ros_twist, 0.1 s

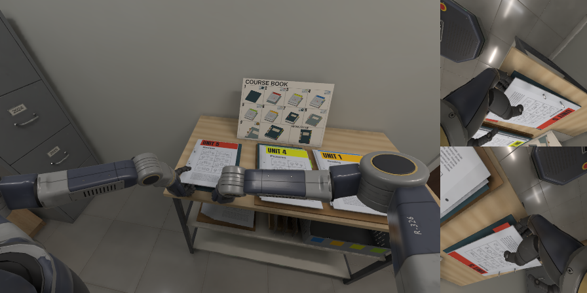R 524 80 49, 85 35 -40, -39 -10 -92, 46, tips 15 17 124, 21 78 125, 5 77 125, -12 79 122, -27 80 109. L 523 222 49, 86 -32 -40, 40 -8 91, 46, tips 15 -16 124, 21 -78 125, 5 -77 124, -12 -79 122, -28 -80 110. Base. Camera 117 17 593, 73 14 -66, 19 -98 0

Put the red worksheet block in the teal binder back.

right_twist: {linear: {x: -0.048, y: 0.002, z: -0.011}, angular: {x: 0.00, y: 0.00, z: 0.00}}
right_gripper: {position: 0.046}
right_thumb: {thumb_x: 0.000, thumb_y: 0.000, thumb_z: 0.000}
right_index: {index_x: 0.000, index_y: 0.000, index_z: 0.000}
right_middle: {middle_x: 0.000, middle_y: 0.000, middle_z: 0.000}
right_ring: {ring_x: 0.000, ring_y: 0.000, ring_z: 0.000}
right_little: {little_x: 0.000, little_y: 0.000, little_z: 0.000}
left_twist: {linear: {x: -0.039, y: -0.006, z: -0.013}, angular: {x: 0.00, y: 0.00, z: 0.00}}
left_gripper: {position: 0.049}
left_thumb: {thumb_x: 0.000, thumb_y: 0.000, thumb_z: 0.000}
left_index: {index_x: 0.000, index_y: 0.000, index_z: 0.000}
left_middle: {middle_x: -0.010, middle_y: -0.004, middle_z: -0.002}
left_ring: {ring_x: 0.000, ring_y: 0.000, ring_z: 0.000}
left_little: {little_x: 0.000, little_y: 0.000, little_z: 0.000}
cmd_vel: {linear: {x: 0.000, y: 0.000}, angular: {z: 0.00}}
